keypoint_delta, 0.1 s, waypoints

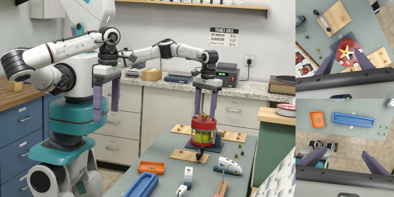R -119 383 1358, 0 100 0, -33 0 -94, 128. L 283 492 1806, 0 100 0, -72 0 70, 71. Base. Camera 654, 1 23 97, 100 -5 0

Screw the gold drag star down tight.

R499500499502499502502501502 L501500503502500447497500550 B500500500
